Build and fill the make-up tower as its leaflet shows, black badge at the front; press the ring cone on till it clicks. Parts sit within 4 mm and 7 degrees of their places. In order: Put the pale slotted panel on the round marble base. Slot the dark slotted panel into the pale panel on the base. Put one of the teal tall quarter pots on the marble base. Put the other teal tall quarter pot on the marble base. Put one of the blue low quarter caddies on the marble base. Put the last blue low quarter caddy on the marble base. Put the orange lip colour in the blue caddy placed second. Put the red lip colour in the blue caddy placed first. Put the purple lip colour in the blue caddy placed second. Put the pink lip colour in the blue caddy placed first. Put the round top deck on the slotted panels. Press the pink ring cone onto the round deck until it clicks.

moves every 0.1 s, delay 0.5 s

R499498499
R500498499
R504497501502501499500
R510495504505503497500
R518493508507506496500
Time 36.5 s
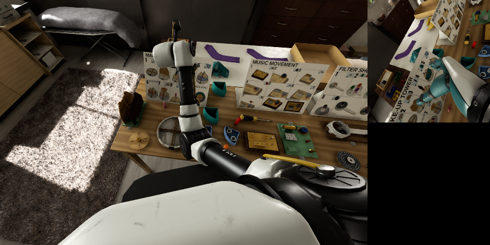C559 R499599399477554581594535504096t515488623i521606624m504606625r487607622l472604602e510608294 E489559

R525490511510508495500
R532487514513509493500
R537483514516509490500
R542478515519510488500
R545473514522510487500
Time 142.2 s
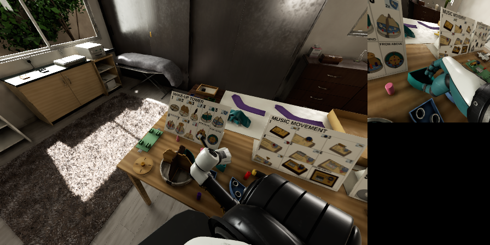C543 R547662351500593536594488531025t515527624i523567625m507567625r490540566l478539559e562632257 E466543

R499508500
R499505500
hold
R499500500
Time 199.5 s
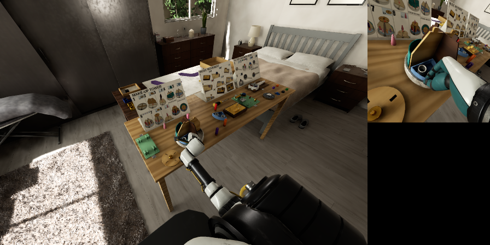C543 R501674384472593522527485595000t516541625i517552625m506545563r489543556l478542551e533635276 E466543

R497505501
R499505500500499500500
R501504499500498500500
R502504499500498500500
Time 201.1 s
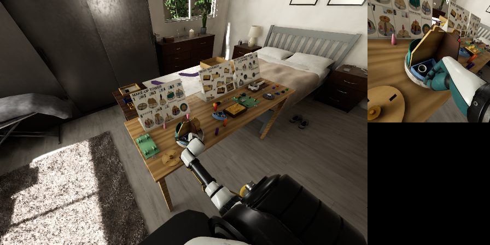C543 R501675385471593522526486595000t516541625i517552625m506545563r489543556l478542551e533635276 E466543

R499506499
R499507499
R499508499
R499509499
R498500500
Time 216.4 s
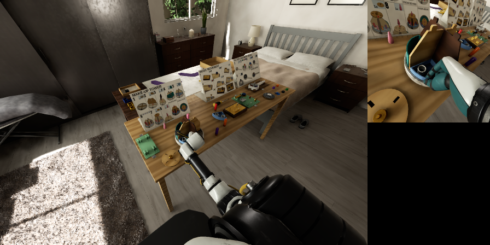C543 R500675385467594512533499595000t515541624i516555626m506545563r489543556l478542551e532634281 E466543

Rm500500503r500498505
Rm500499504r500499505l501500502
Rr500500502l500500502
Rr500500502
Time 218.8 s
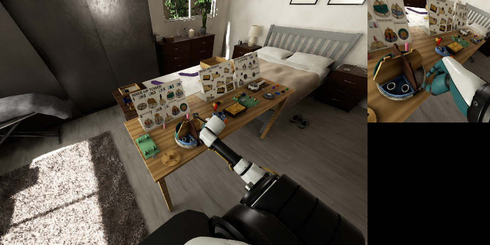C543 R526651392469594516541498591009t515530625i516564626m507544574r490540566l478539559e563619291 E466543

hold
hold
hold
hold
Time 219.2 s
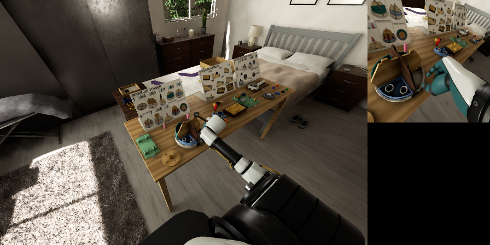C543 R526651392469594516541498591009t515530625i516564626m507544574r490540566l478539559e562619291 E466543

B500499500
B502494500
R496504502 B504486500
B506479500
B507472500
B509466500
B510460500
B511456500
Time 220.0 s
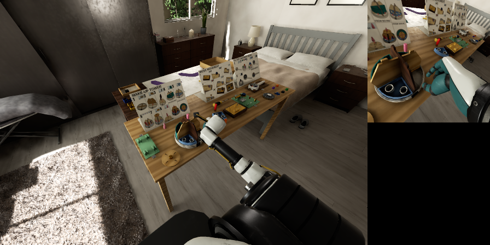C543 R527651393469594517541497591009t515530625i516564626m507544574r490540566l478539559e564619293 E466543

B512453500
B513452500
B514452500
R519504502 B513451500
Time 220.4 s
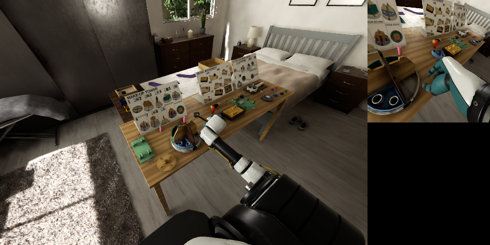C543 R527651393469594516541498591009t515530625i516564626m507544574r490540566l478539559e563619291 E466543

R519501500500500501500 B512450500
R509497499 B511453500
B510458499
B509464500
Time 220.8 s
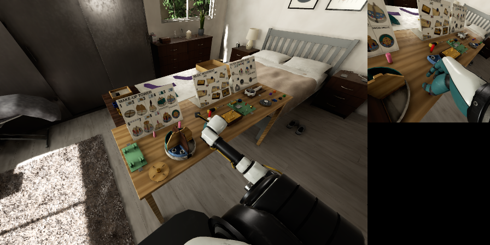C543 R536651393470594517541497591009t515530625i516564626m507544574r490540566l478539559e584615292 E466543

R493496498 B508470500
B507477500
B505483500
B502490500
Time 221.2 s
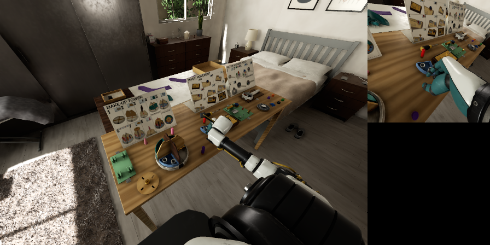C543 R536652393469594516541498591009t515530625i516564626m507544574r490540566l478539559e581612292 E466543

hold
hold
hold
hold
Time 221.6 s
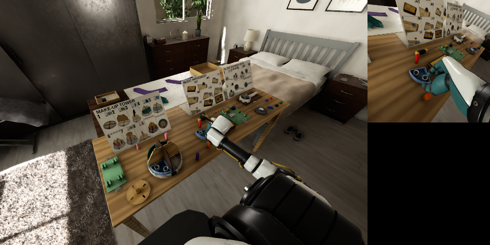C543 R537651393470594516541497591009t515530625i516564626m507544574r490540566l478539559e582613291 E466543

R501500501
hold
hold
hold
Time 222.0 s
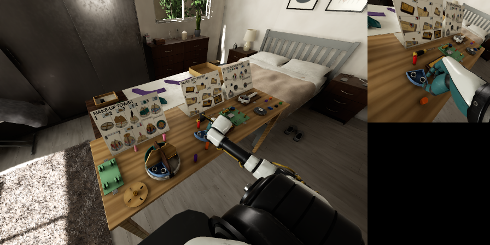C543 R537651393470594517541497591009t515530625i516564626m507544574r490540566l478539559e582613292 E466543

hold
R494508504502506499500
R490519509503512498500
R487523510503514498500
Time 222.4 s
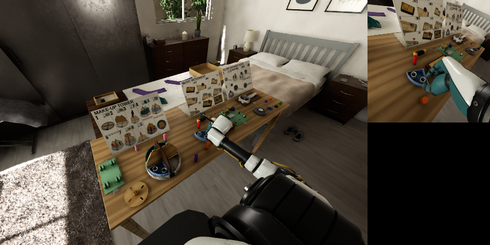C543 R537651393470594516541497591009t515530625i516564626m507544574r490540566l478539559e582612292 E466543

R488518508503512498500
R492510504
R497503501
hold
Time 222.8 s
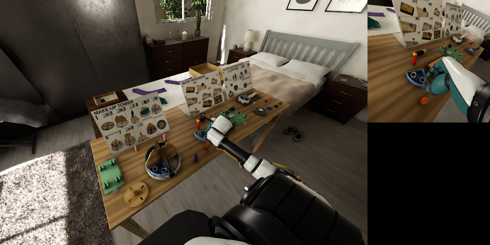C543 R536654395471594520546496589009t515530625i516565626m507544574r490540566l478539559e573619291 E466543

hold
hold
hold
hold
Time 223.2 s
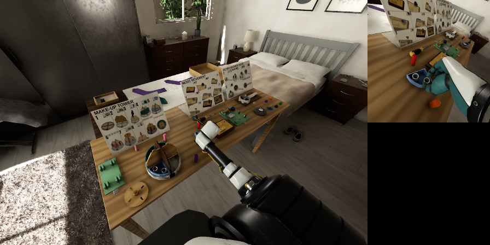C543 R533660398476594526557492582009t515530625i516565626m507544574r490540566l478539559e563625290 E466543

hold
R499497499
R500496498
R500496498
hold
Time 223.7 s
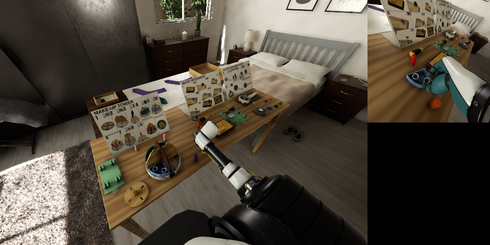C543 R533660398476594526557492582009t515530625i516565626m507544574r490540566l478539559e562626290 E466543

hold
R498510502
R495521505
R494527506
R494525506
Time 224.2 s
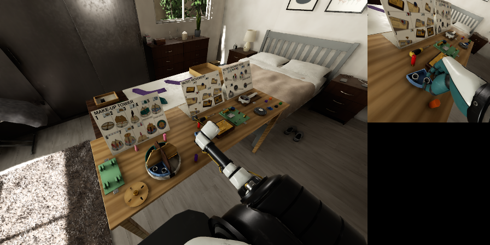C543 R533660397476594526557492582009t515530625i516565626m507544574r490540566l478539559e563625290 E466543

R495523505
R496518503
R498514501
R498511500
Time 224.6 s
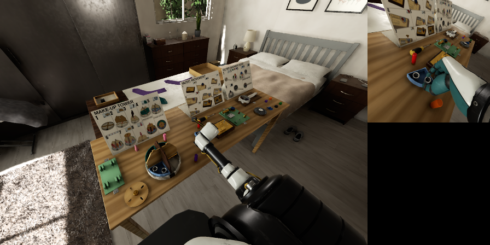C543 R532666399476594526557492582009t515530625i516565626m507544574r490540566l478539559e558627290 E466543

R499508500
R500506499
hold
hold
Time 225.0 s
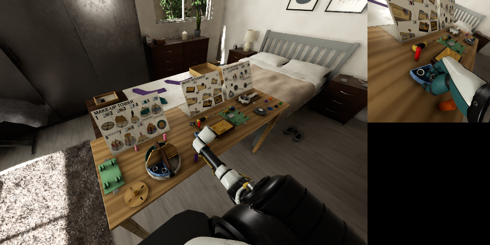C543 R531675401476594526557492582009t515530625i516565626m507544574r490540566l478539559e552629291 E466543

hold
R499499499t500506500i500495500
hold
Rt500506500i500494500
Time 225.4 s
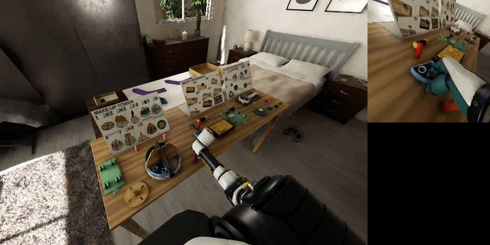C543 R531679401476594526557492582009t515530625i516565626m507544574r490540566l478539559e551629291 E466543

Rt500505500i501494500
Rt500505500i501494500
Rt500505500i501494500
Rt500505500i501494500
Rt500506497i501493497
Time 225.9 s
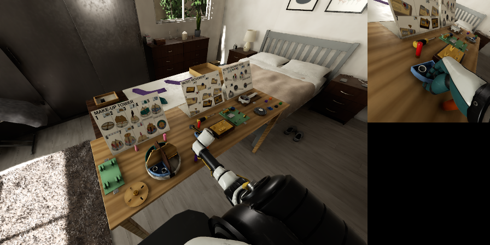C543 R530680401476594526557492582002t515535625i516560626m507544574r490540566l478539559e551629291 E466543

Rt502520491i503480490m500500497r500500497l501500498
Rt504532483i506470482
Rt505536480i506469479m500500497l501501497
Rt506534482i505468480m500500497r500500497
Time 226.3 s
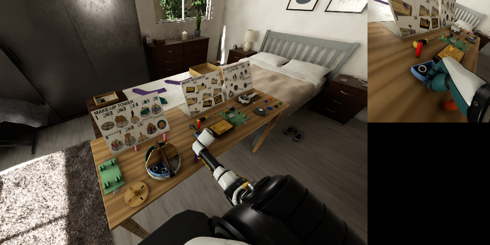C543 R530679401476594526557492582000t515539625i516555626m507544574r490540566l478539559e551629291 E466543

R499494499m500500497l501501498
R499488499m500500497r500500497l500500498
R500483499t509532483i507467480m500500497r500500497l500500498
R500480499
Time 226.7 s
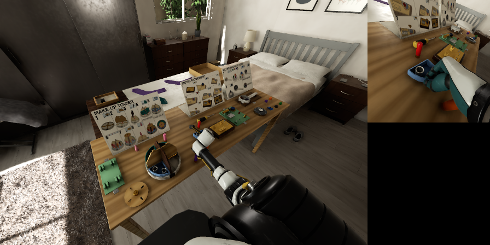C543 R530680401476594526557492582000t514541623i518552625m507544572r490540564l479539557e551629291 E466543

R500482500m500500497r500501497l500501498
R499489500
R499496499t510532483m500500497r500501498l500501498
hold
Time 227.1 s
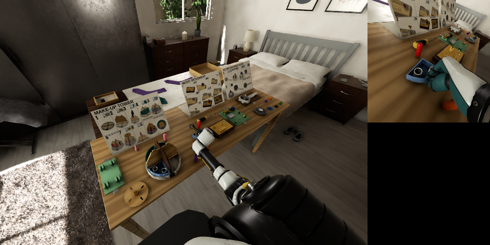C543 R530677401476594526557492582000t512543623i517552625m507544568r490540561l479540555e552629291 E466543

Rm500501498r500501499
R497493498500497500500
R493483495498490500500
R489472491497483500500t510532483r500501499
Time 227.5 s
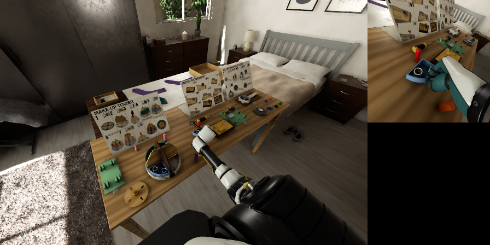C543 R530672401476594526557492582000t512542623i517552625m507544565r490541558l478541552e554628291 E466543

R486463488496477500500
R483458486495474500500
R481456485495472500500
R480458483495470501500
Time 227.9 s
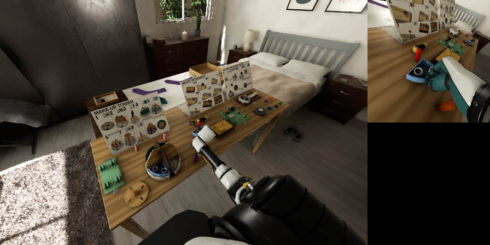C543 R530670401475594525554492584000t513542623i517553625m507545563r490542557l478541551e556627291 E466543

R482463481495470501500t511532483r500501499
R484471478495470501500
R487478474496470501500
R489487470496470502500
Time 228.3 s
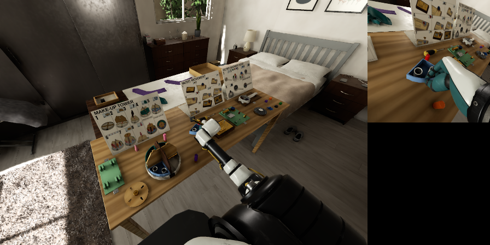C543 R522654395469595508519498598000t513542623i517553625m507545563r490542556l478541551e568621294 E466543

R492495467497470502500
R494504464497470503500
R496511461498471503500
R496517459498471504500t512532482
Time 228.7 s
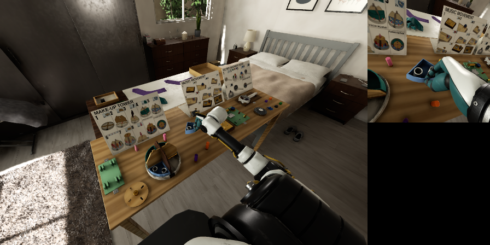C543 R516642385469594488477504597000t513542623i517553625m507545563r490543556l478541551e581608300 E466543

R494521457498471504500
R487527462499476506500
R477534470499485508500
R470536481499494508500
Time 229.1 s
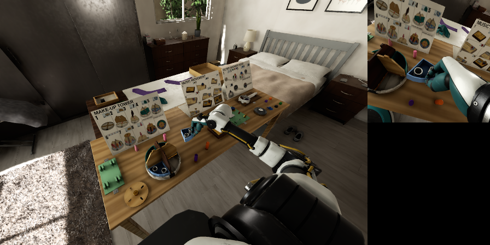C543 R513642372474593474442506581000t513542623i517553625m507545563r490543556l478541551e591597300 E466543

R469532491500501508500
R472527496500504507500
R478521498500505505500
R485514499500504503500
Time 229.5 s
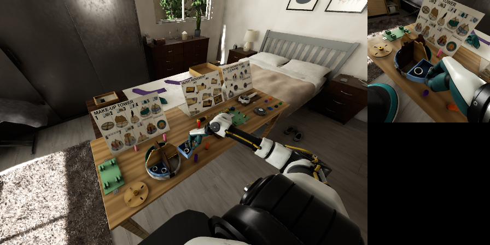C543 R510653355479591465416502555000t513542623i517553625m507545563r490543556l478541551e587605295 E466543

R493506499501502502500
hold
hold
Rt513532482
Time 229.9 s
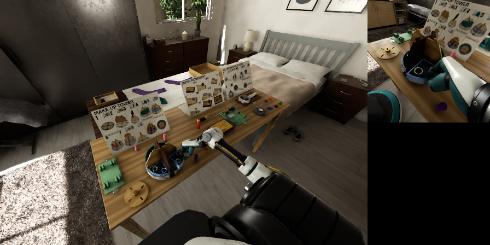C543 R497667351468588464418493556000t513542623i517553625m507545563r490543556l478541551e574620288 E466543

hold
hold
R498499499501501499500
R498499499502502499500
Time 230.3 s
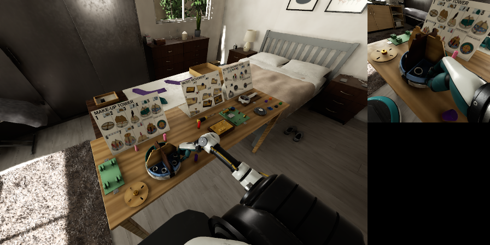C543 R495669352466588466419491558000t513542623i517553625m507545563r490543556l478541551e572622287 E466543

R497500499502503498500
R498501499502503498500
R497501499503502498500
R497500499503502499500
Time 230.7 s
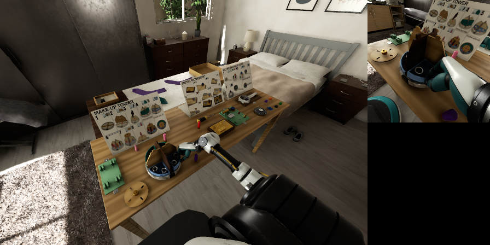C543 R495669352466588466419491558000t515542623i517553625m507545563r490543556l478541551e572622286 E466543

R496500499503503499500
R497500499503503498500
R497500499503502498500
R496500499502502498500
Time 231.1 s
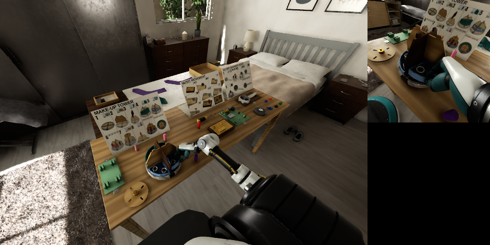C543 R494670352467589470421491560000t516542624i517553625m507545563r490543556l478541551e571624284 E466543

R497501500502502498500
R497500500502502499500
hold
R498499500
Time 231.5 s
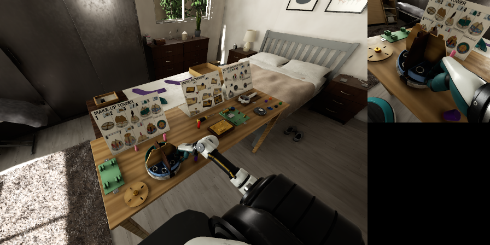C543 R493670351468591475423490563000t516542624i517553625m507545563r490543556l478541551e570625281 E466543

hold
hold
hold
hold
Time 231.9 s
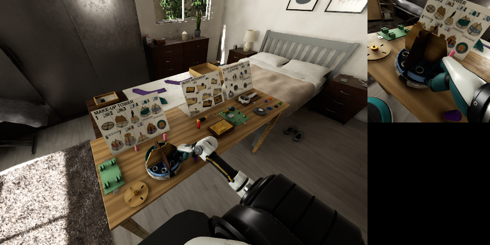C543 R493671351469593478424490564000t515542624i517553625m507545563r490543556l478541551e569627279 E466543

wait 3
R499499500500499500500
hold
R499499500501499500500
R498499500501499500500
R498499500500498500500
hold
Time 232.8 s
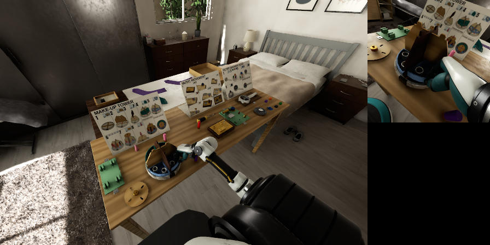C543 R493671351469593478424490564000t515542624i517553625m507545563r490543556l478541551e569627280 E466543

R499499500500499499500
R499500499501499500500
R499499499501499500500
R500499500500499500500
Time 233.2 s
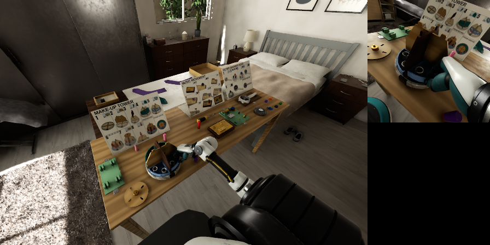C543 R492671351470593478422489562000t515542624i517553625m507545563r490543556l478541551e568627280 E466543

R499499500500499500500
R499499500500499500500
R499499499501499500500
R499499500501498500500
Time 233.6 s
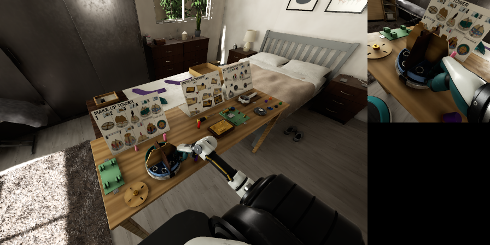C543 R493671351470593478421489561000t516542624i517553625m507545563r490543556l478541551e568626280 E466543

hold
R499499500500499500500
R499499499500499500500
R499498499501498500500
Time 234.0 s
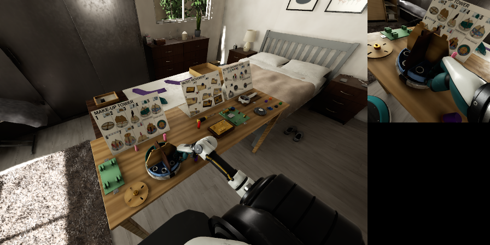C543 R493671352470593478420489559000t516542624i517553625m507545563r490543556l478541551e568626281 E466543

hold
hold
R499499500500499500500
R499499500500498500500
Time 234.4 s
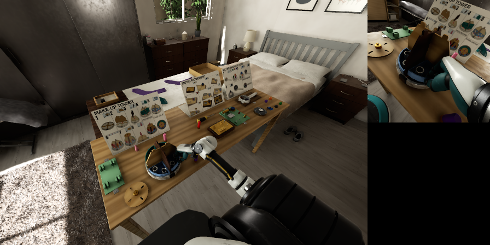C543 R493672352471593478419489558000t516542624i517553625m507545563r490543556l478541551e568626281 E466543

R499499500
R499499499501499500500
R499500499
R499502499
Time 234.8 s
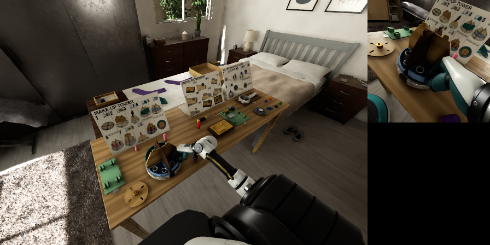C543 R493671351471593478418488556000t516542624i517553625m507545563r490543556l478541551e568626282 E466543

R499502500
R499502500
R499503500
R499499500
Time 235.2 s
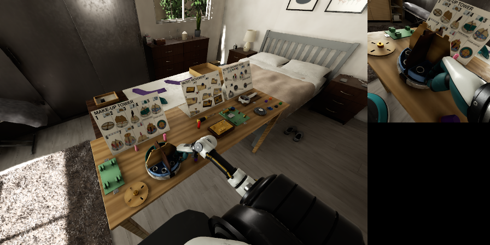C543 R493672352472593478417488554000t516542624i517553625m507545563r490543556l478541551e568626282 E466543

R499498499
hold
hold
hold
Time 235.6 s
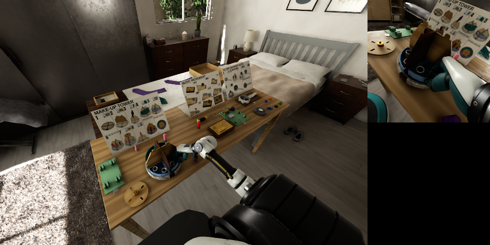C543 R492673352471593478417487554000t516542624i517553625m507545563r490543556l478541551e567626282 E466543

hold
hold
R499499499
R500500498t510532483
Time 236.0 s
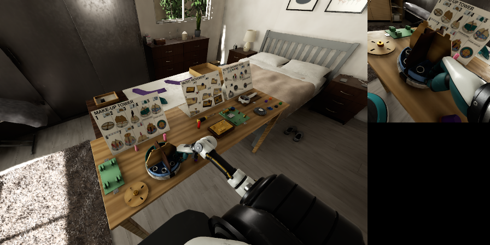C543 R493672352472593478417487554000t516542624i517553625m507545563r490543556l478541551e568626282 E466543

R500501497500501500500
hold
R499501497499501500500
R498500497
R498500498500500499500
R498501500500499499500
R499501501500498500500
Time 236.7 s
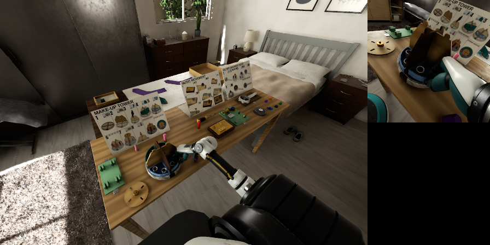C543 R493673351471593478418487555000t516542624i517553625m507545563r490543556l478541551e568626281 E466543

R500500502500497500500
R500500502
R499500502
R498500501
